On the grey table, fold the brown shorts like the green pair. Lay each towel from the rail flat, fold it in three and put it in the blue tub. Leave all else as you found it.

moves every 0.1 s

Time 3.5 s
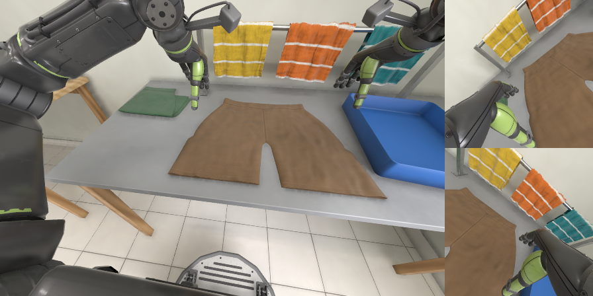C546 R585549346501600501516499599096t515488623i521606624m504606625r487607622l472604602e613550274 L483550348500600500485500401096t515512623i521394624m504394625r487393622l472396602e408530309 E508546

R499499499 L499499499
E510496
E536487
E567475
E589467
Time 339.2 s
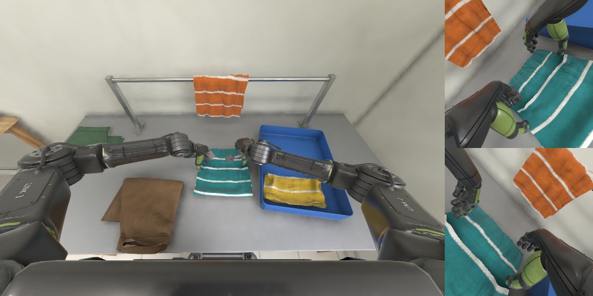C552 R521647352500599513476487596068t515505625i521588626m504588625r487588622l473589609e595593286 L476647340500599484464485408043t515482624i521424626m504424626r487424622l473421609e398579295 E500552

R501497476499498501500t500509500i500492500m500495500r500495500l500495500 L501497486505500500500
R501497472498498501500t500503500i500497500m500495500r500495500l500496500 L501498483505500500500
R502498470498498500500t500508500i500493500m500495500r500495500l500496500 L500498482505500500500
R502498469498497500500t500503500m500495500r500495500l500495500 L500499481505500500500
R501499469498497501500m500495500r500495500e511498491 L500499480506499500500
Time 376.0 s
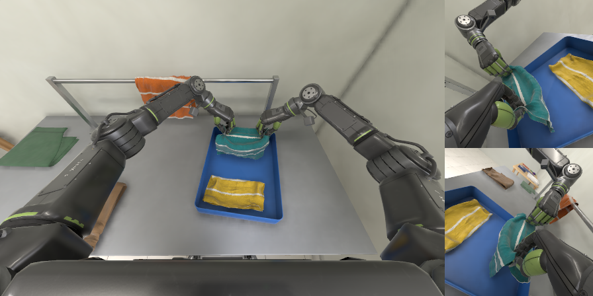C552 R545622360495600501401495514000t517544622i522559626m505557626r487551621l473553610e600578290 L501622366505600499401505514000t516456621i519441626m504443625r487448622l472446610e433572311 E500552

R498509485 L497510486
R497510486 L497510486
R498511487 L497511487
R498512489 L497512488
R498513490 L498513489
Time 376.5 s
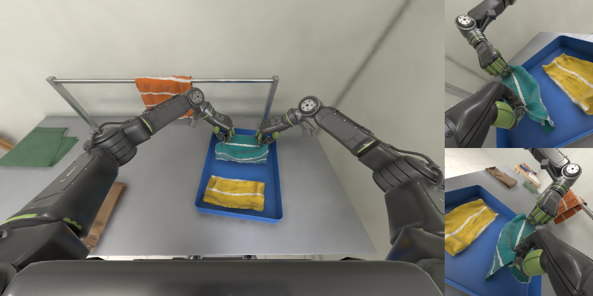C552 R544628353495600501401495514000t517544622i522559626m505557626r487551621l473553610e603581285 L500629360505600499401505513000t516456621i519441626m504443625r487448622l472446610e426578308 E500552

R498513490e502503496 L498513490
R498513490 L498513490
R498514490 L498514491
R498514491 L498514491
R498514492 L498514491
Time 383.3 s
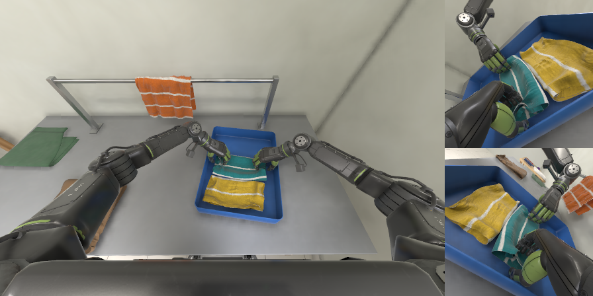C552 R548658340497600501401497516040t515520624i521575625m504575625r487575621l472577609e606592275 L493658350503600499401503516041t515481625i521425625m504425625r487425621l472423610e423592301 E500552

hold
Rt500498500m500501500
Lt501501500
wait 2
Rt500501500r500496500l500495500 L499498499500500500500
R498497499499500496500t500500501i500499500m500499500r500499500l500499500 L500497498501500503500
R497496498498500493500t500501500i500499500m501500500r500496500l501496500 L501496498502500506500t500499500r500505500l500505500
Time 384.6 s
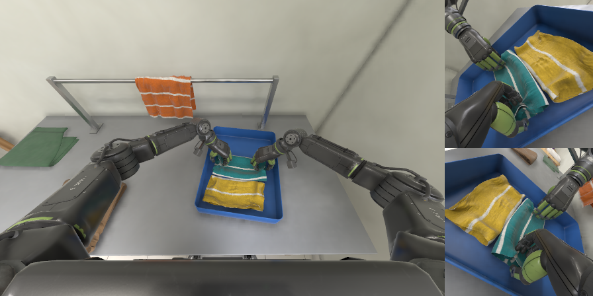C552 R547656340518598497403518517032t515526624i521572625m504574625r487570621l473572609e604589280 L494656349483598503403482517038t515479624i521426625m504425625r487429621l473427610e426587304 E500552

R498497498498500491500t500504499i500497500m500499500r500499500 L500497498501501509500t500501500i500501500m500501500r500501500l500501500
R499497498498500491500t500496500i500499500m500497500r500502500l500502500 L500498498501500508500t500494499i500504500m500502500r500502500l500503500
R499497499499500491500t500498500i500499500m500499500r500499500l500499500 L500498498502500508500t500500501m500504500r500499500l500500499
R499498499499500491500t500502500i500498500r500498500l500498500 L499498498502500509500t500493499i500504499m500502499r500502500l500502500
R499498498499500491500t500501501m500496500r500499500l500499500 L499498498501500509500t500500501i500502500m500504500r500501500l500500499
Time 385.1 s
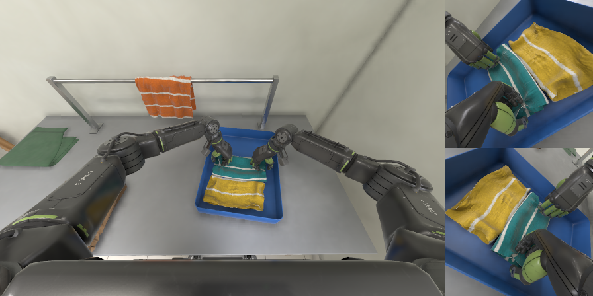C552 R548656339534594494408534516030t515526624i521570625m504573625r487569621l472571609e601587285 L493656349466594506407466517028t515473624i521431625m504429625r487431621l472429609e431584307 E500552

R500499498499500492500t500506499i500496499m500497499r500497500l500497500 L497499499501500508500t500495499i500503500m500501500r500504500l500504500
R501499499499500492500t500500501i500497500m500495500r500499500l500499500 L496499500502500507500t500501501m500503501r500501500l500501500e509492505
R503499499499500492500t500504499m500499500r500497500l500497500 L496499499502500508500t500496499m500501500r500503500l500503500e509493504
R503499499499500493500t501509498i500495499m500499500r500497500l500497500 L495498500501500507500t500491498i500504499m500502499r500503500l500502500e509496503
R504499498499500495500t500502500i500499500r500496500l500496500 L495499500501500505500t500498500i500501500m500501500r500504500l500504500
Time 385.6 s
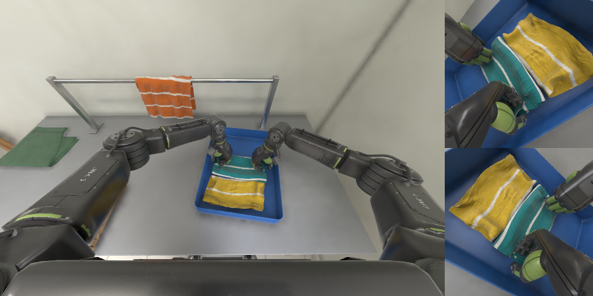C552 R549655339546588491413547515019t516533623i521566625m504568625r487565621l472567609e597586288 L491655350454588508413453515019t515467623i521434625m504431625r487435621l472433609e435580309 E500552

R504499498499499496500t500504499i500497499m500498500 L495500499501500503500t500497500i500502500m500502500
R503499498500500497500t499497501i500501500m500500501 L495499499500500503500t500503501i500499501m500499501l500501500
R502499498500500497500t500504499i500497500m500499500 L495499500500500503500t500496499i500503500m500501500r500501500l500501500
Rt500498501i500501501 Lt500505501i500500501m500502500r500497500l500497500
R500499499t500495501i500500501m500498500r500503500l500503500 Li500499500
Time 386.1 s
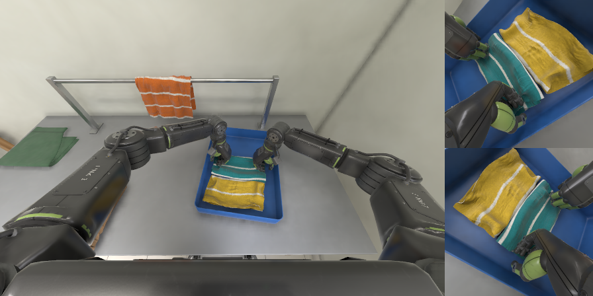C552 R551655339551586491415551515018t516533623i521565625m504567625r487563621l472565609e597586289 L489655350450586509415449515020t515469624i521435626m504433625r487436621l472434609e436580309 E500552

Li500499500
hold
Rr500502500 Li500499500r500498501l500499500
R500496499500500501500r500501500l500501500 L499496499500500499500r500497501
R500492499500500502500t500499500i500501500m500501500r500501500 L498492499500500498500m500499500l500499500
R501486499501500504500l500501500 L497487499500500496500t500501500
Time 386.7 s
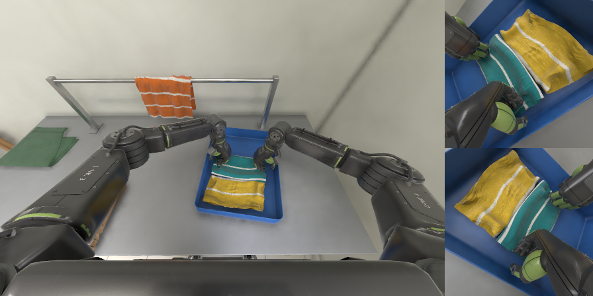C552 R551654339549587491415550515023t515528624i521566626m504566625r487567621l472569609e598585288 L489654350451587509415450515024t515472625i521433626m504434625r487433622l472431609e435579309 E500552

R502481499501500506500t500499500e511490496 L496482499499500494500l500499500
R503477498502500508500t500499500i500501500m500501500r500501500l500501500 L495478499498500492500t500501500i500499500m500499500
R503475497502500510500t500499500 L494475498498500489500
R504475495502500512500t500497500i500503500m500503500r500503500l500503500 L493474497498500488500t500503500i500497500m500497500r500498500l500497500
R504474494502500513500t500499500i500501500m500501500r500501500l500501500 L493475496498500487500t500501500i500499500m500499500r500499500l500499500
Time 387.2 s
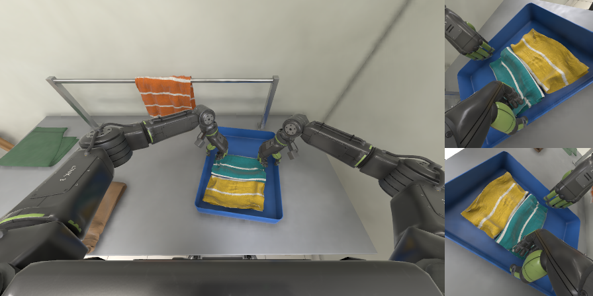C552 R553643338534594495407534516026t515526624i521568626m504568625r487568621l472570609e607580282 L487642349467594506407466516027t515474625i521432626m504432625r487432622l472430609e423577308 E500552

R504475494501501513500t500496500i500504500m500504500r500504500l500504500 L493476494498500487500t500505500i500496500m500496500r500496500l500496500
R503478493501501511500t500499500i500501500m500501500r500501500l500501500 L493479494498500489500t500501500i500499500m500499500r500499500l500499500
R502483493501500509500t500495500i500505500m500505500r500505500l500505500 L494483495498500491500t500505500i500495500m500495500r500495500l500495500
R502487494501500507500t500496500 L496487495498499493500
R501491496501500504500 L497492496499500496500e493497498
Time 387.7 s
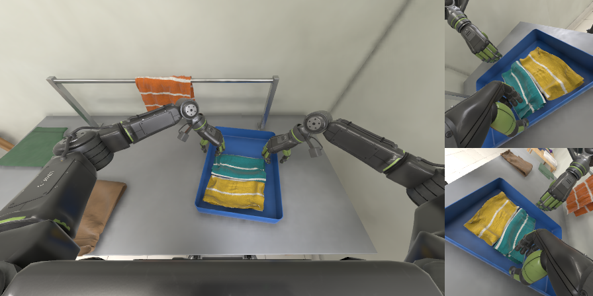C552 R554632335515599497403515517037t515521624i521573626m504573625r487574622l472575609e614577275 L485632347486599503403486517037t515479625i521427626m504427625r487426622l472425609e412577305 E500552

R500496498 L498496498
hold
hold
hold
hold
B500501500
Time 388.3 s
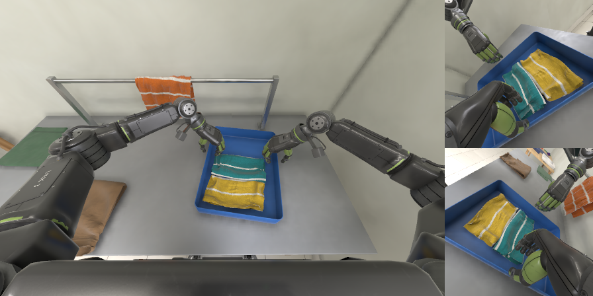C552 R554632334514599498402514517039t515520624i521574626m504574625r487575622l472576609e615577274 L485632347487599502402487518039t515480625i521426626m504426625r487425622l472424609e411576305 E500552

B500507500
B499518500
R496498499500500500500 B498530499
B498541499
B498550500
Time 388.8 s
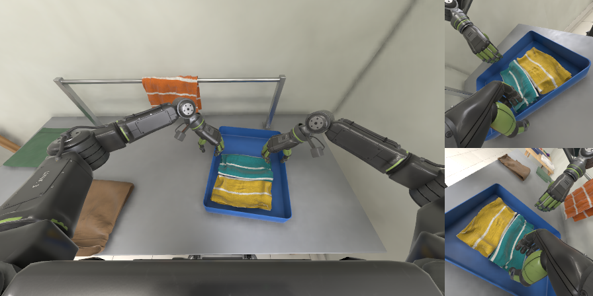C552 R552632334513599498402513517039t515520624i521574626m504574625r487575622l472576609e613577274 L483632347486599502403486518039t515480625i521426626m504426625r487425622l472424609e409576304 E500552

B498556500
B498559499
B497560499
B497559499
B498555499
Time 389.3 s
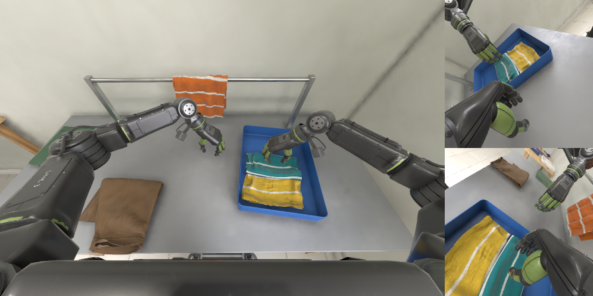C552 R554631334513599498402514517039t515520624i521574626m504574625r487575622l472576609e615577274 L485632347487599502402487518039t515480625i521426626m504426625r487425622l472424609e412576304 E500552

B498550500
B498542500
B498531500
B499520499
B500508500
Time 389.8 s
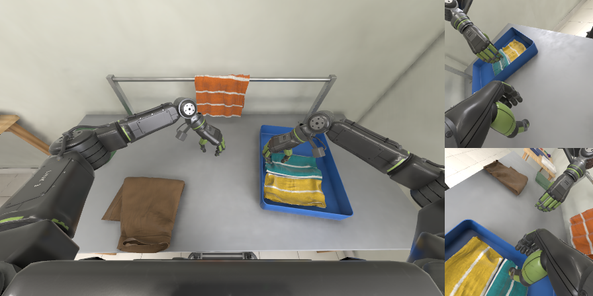C552 R555631334514599498402514517039t515520624i521574626m504574625r487575622l472576609e617577274 L486632347487599502402487518039t515480625i521426626m504426625r487425622l472424609e414576305 E500552

hold
hold
hold
hold
hold
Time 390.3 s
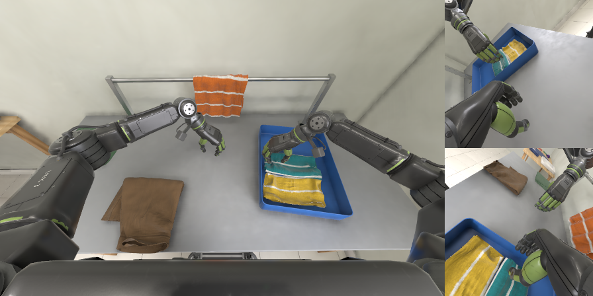C552 R554632334513599498402513517039t515520624i521574626m504574625r487575622l472576609e614577274 L485632347487599502403486518039t515480625i521426626m504426625r487425622l472424609e411576305 E500552

R497498501501502500500 L496499499501497499500
R498499503501504501500 L495498499501494498500
R497498505502506502500 L493498499502491498500
R495498508503508502500 L491498500503487497500
R493498509504509503500 L489498500503485496500
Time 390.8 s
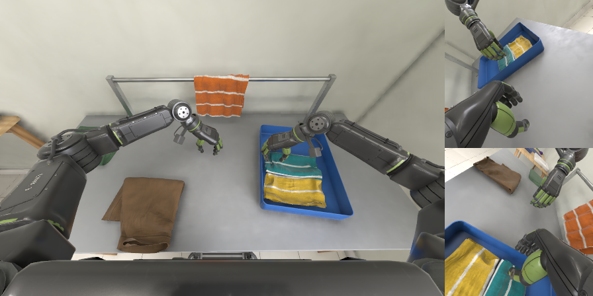C552 R553631337511599499404511526039t515520624i521574626m504574625r487575622l472576609e615578274 L482631347490599504401490503039t515480625i521426626m504426625r487425622l472424609e405576301 E500552

R492497510504510503500 L487498500503484496500
R493497510504510503500 L486498501503483496500
R492497510504510503500 L487497502503483496500
R492498509504511503500 L488498502504483496500
R492498509504511503500 L488498502504483496500
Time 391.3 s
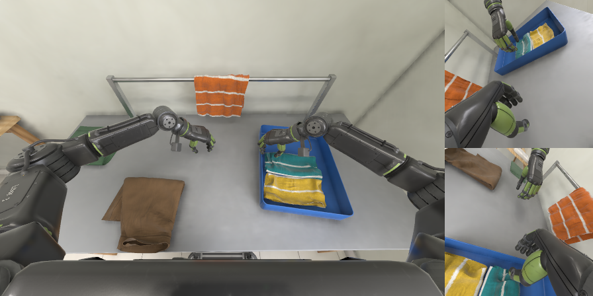C552 R549630344505600505411502545039t515520624i521574626m504574625r487575622l472576609e615579273 L476631348496600507404498471039t515480625i521426626m504426625r487425622l472424609e395577294 E500552

R492498509504510503500 L488497502503484496500
R492497509504510503500 L488498502503484496500e488500489
R492498509504511503500 L488499503503483497500e489499490
R492498508505511503500 L488498503504483496500
R492498508506511505500 L489498504505484495500
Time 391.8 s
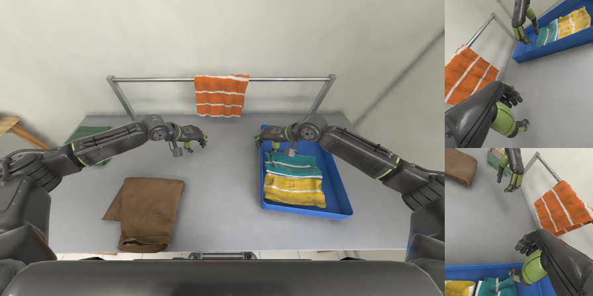C552 R544630349501599512422493562039t515520624i521574626m504574625r487575622l472576609e614581273 L470630351500599513419508443039t515480625i521426626m504426625r487425622l472424609e388577287 E500552

R492498508506512506500 L488499504505485493500
R492498507507512508500 L487498504507486492500
R491498506508512509500 L487498504508487491500
R491498505508513509500 L487499506508488491500
R490499506508513509500 L488499507508488491500
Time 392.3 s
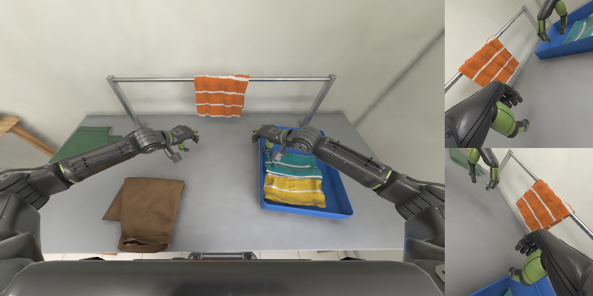C552 R539629355491596527441473576039t515520624i521574626m504574625r487575622l472576609e612588270 L463629355511596527439528426039t515480625i521426626m504426625r487425622l472424609e382583278 E500552

R491499507509513509500 L489499508508487491500
R492498507509512509500 L490499509508487490500
R493498508508511511500 L492498510508489489500
R494498511507510512500 L493497511507490489500
R495497514505508514500 L493497514506492487500
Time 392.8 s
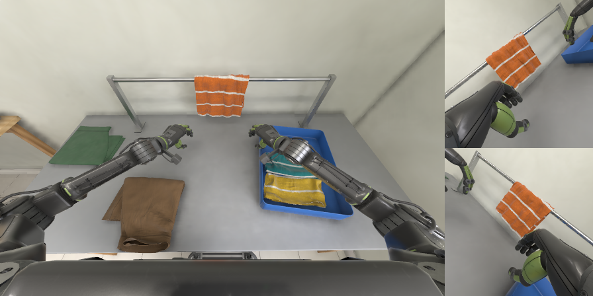C552 R535628360480588544466452581039t515520624i521574626m504574625r487575622l472576609e605603264 L459628361522588543464548420039t515480625i521426626m504426625r487425622l472424609e383594269 E500552

R496496517505506515500 L493497517505494484500
R497496519505505516500 L494497518505495483500
R497497518505505517500 L495496518505496484500
R498497516504505516500 L496497516503495484500
R499497513501506515500 L498497513501494484500
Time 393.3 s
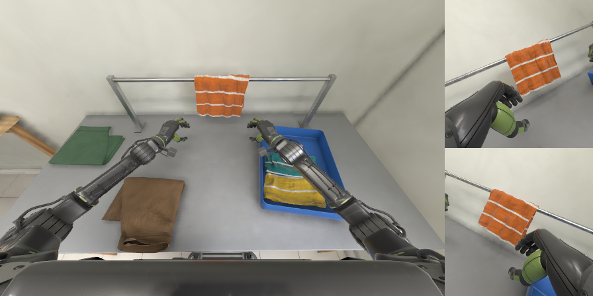C552 R532626371460574554491438578039t515520624i521574626m504574625r487575622l472576609e595612262 L456626372542574553489562422039t515480625i521426626m504426625r487425622l472424609e390604265 E500552

R500497511498507515500 L499498511499493485500
R500498510496508515500 L499498511496492486500
R499498510494508514500 L500498510494492486500
R499498510493508514500 L500498510494492486500
R500497510494508514500 L500498510494492486500
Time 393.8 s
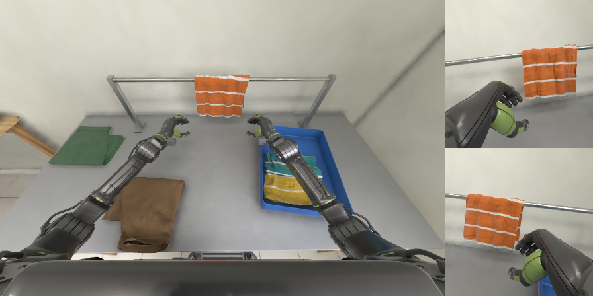C552 R532625377448565555519446582039t515520624i521574626m504574625r487575622l472576609e584619262 L456626378554564554517554418039t515480625i521426626m504426625r487425622l472424609e399612265 E500552

R500499509494508514500e479508503 L500498509493492486500
R499498509494509514500e478507503 L500498509493491486500e515508504
R500498509494509514500e476507503 L500497509494491486500e517508504
R500498508494508514500 L500497508494492486500
R500498507494508514500 L500499507494492486500
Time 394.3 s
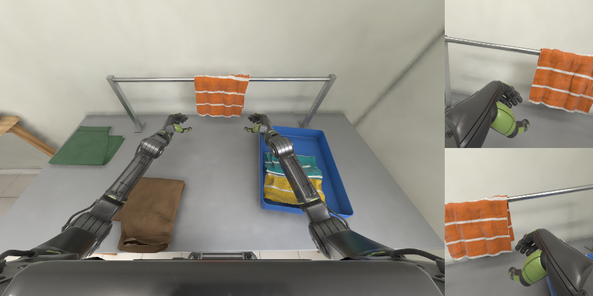C552 R531625383440556557545465582039t515520624i521574626m504574625r487575622l472576609e572623264 L456625384562556555543535417039t515480625i521426626m504426625r487425622l472424609e408617266 E500552

R500498507494508514500e480503504 L500499507494492486500
R500498507494508514500e485501506 L500499506494492486500
R500498506494508514500e488500506 L501498506494492486500
R500499505493508514500e489499506 L501498505494492486500
R500499504494508514500e490499505 L501498505494492486500
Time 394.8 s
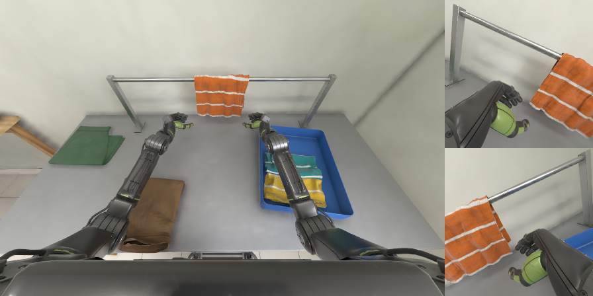C552 R531624387435545560563490577039t515520624i521574626m504574625r487575622l472576609e563624266 L457624388567544559562510422039t515480625i521426626m504426625r487425622l472424609e418621268 E500552

R500499504494509514500e491499505 L501499504494492486500
R500499503494509514500e492499505 L501499503494492486500
R500499502494508514500e494498505 L502499502494492486500e516503503
R500500501494507513500e496498504 L502499501494492487500e509500503
R500499500495506511500e498498504 L501499500495493489500e504499504
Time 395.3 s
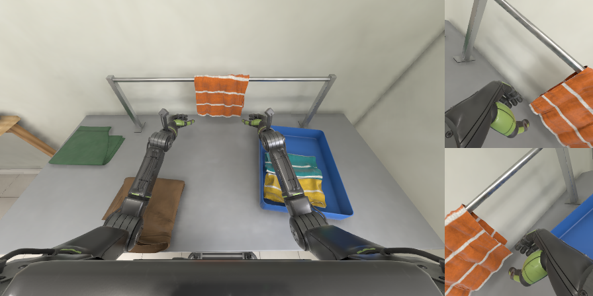C552 R531624389434534566574516565039t515520624i521574626m504574625r487575622l472576609e560623268 L457624390569534565572483433039t515480625i521426626m504426625r487425622l472424609e427622269 E500552

R500499499496505509500e499499503 L501499499496495491500e501499503
R500499499497504507500 L501499499497496494500
Re500499502 L500499499499498497500
hold
hold
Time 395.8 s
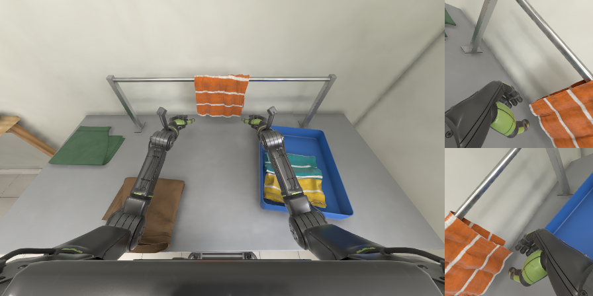C552 R531624389434530569575527560039t515520624i521574626m504574625r487575622l472576609e560623268 L457624390568530567573473438039t515480625i521426626m504426625r487425622l472424609e428623269 E500552

hold
hold
L501498499
R501499499 L502498499
R502499499
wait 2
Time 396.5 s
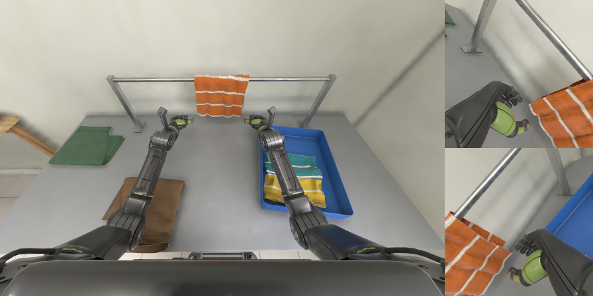C552 R531624389434531569575527560039t515520624i521574626m504574625r487575622l472576609e560623268 L458624390568530567573473438039t515480625i521426626m504426625r487425622l472424609e428623269 E500552

hold
R499499500 L501499500e496498503
R498501501e501498503 L502500501e495497504
R497502502e502498504 L502500502e498497504
R498502503501501500500e500498504 L503500503501499501500e501498504
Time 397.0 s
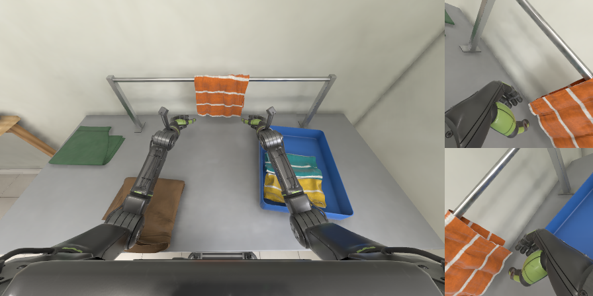C552 R531625390434530569575526560039t515520624i521574626m504574625r487575622l472576609e560623269 L459624391568530567574473438039t515480625i521426626m504426625r487425622l472424609e427622270 E500552

R497502503e498498504 L503500503e502498504
R497502502500501500500e498498504 L503500502501499500500e502499504
R497501502500501499500e498498504 L503500502e502499504
R497502503501501499500e498498504 L503501502e503499504
R498502503e499498505 L502500503501499501500e503498504
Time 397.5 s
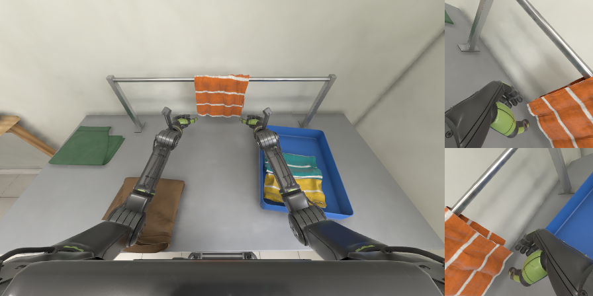C552 R529627392436530571577525559039t515520624i521574626m504574625r487575622l472576609e559622271 L460625393567529569575474439039t515480625i521426626m504426625r487425622l472424609e428621272 E500552

R498501503e500497505 L502500503e503498504
R498501503500501500500e500497505 L503500503501499500500e503498504
R498502503e499498505 L503500503
R498502503501501500500e499498504 L503500503500499500500
R497501503e499497505 L503500503
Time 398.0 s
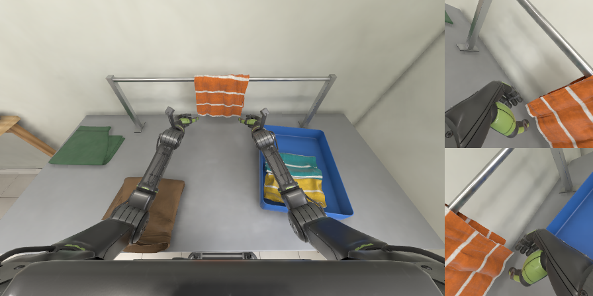C552 R528628395437530572578524558039t515520624i521574626m504574625r487575622l472576609e559621273 L462626395565529570576475440039t515480625i521426626m504426625r487425622l472424609e430621273 E500552

R497501503501501499500e499497505 L502500503501499501500
R498502503e499497505 L502501503e501498504
R498502503e499497505 L502501503501499500500e500497505
R498501503501501500500e498497505 L502500503501499500500
R498501503e496498505 L502500504
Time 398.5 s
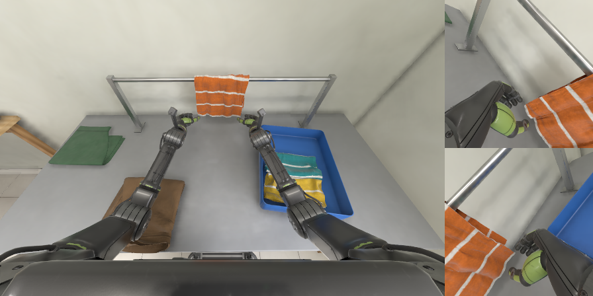C552 R526630397438529573579523557039t515520624i521574626m504574625r487575622l472576609e559619275 L463627398564528572577477441039t515480625i521426626m504426625r487425622l472424609e431620275 E500552

R498501504 L502499504501499500500
R499501504500501499500 L502500503
R499500503 L502501503501499501500
R498501503501501500500 L502500504
R498501504501501500500 L503500504501499500500
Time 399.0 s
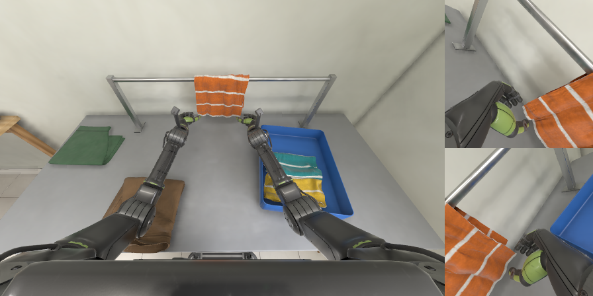C552 R525631400440529574580522556039t515520624i521574626m504574625r487575622l472576609e556619277 L464628401562528573578478441039t515480625i521426626m504426625r487425622l472424609e434619277 E500552

R498501504501501500500 L502500504501499500500
R498500504 L502500504
R498501503500501499500 L502499504501499501500
R499500503 L502500503
R499501503500501500500 L502500503
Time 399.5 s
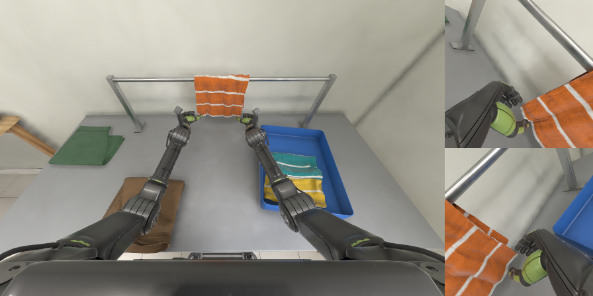C552 R525632402441529575581521555039t515520624i521574626m504574625r487575622l472576609e553617279 L465628403561527574579480442039t515480625i521426626m504426625r487425622l472424609e438618279 E500552

R499500504 L501500504
R499500504501501500500 L501500505501499500500
R499500504 L501500504
R499501504 L501500504
R500500504 L501499504501499500500
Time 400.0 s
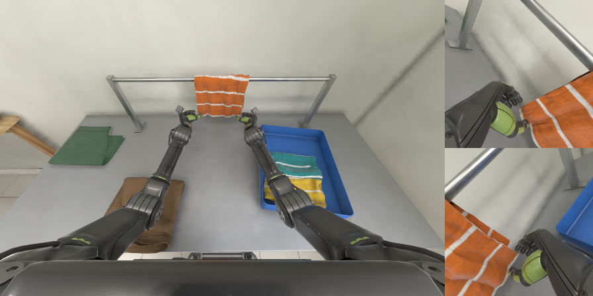C552 R524633405442529576581521555039t515520624i521574626m504574625r487575622l472576609e550616281 L465629406561526575580480443039t515480625i521426626m504426625r487425622l472424609e440617281 E500552

R500500504 L501500504
R500500504501501499500 L501500504
R499500504 L501499504
R499500503e499494507 L501500504501499501500
R499499503500501500500e501493508 L501500504
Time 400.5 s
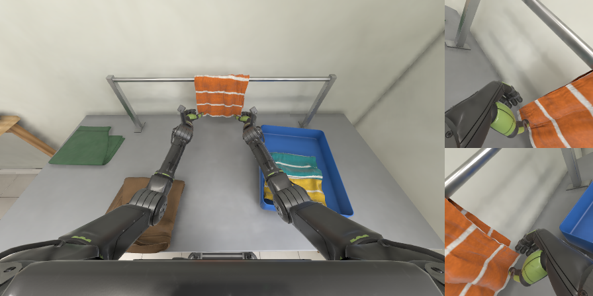C552 R524634408443529577582520554039t515520624i521574626m504574625r487575622l472576609e549614283 L466630409559526576580481444039t515480625i521426626m504426625r487425622l472424609e443615283 E500552

R499500504e499494507 L502499504
R498500504e497494507 L502499504501499500500
R498499503501501500500e496494506 L502500504
R497498502 L504498503
R495499501500500500500 L505498501
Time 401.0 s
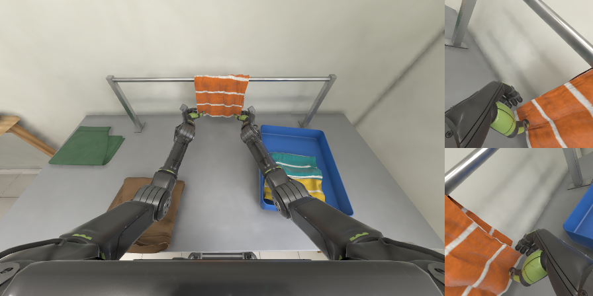C552 R522634410444528578583519553039t515520624i521574626m504574625r487575622l472576609e547611286 L468630412559525577581482444039t515480625i521426626m504426625r487425622l472424609e446613285 E500552

R495499500 L505499500e502497504
R495498500 L505499500e501496504
R495498500e499495505 L505498500e501496504
R495498500e501495506 L506498499e502497504
R497499499e500496504 L504499499e502497503
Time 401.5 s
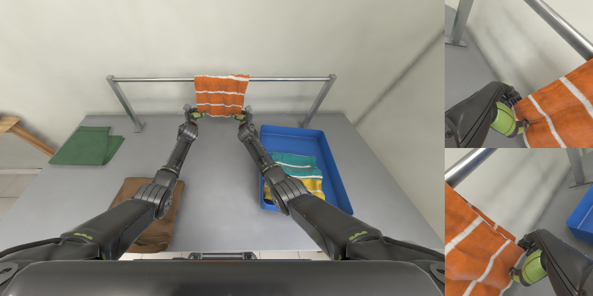C552 R519634411444528578583519553039t515520624i521574626m504574625r487575622l472576609e546610288 L470630412559525577581482444039t515480625i521426626m504426625r487425622l472424609e447612286 E500552

L503498499e501497503
hold
hold
hold
R500498499t500503500i500496500m500497500r500498500l500498500 Lt500496500i500503500m500502500r500503499l500503500
Rt500504500i500497500m500499500r500493500l500494500 Lt500495500m500501500r500506499l500506500
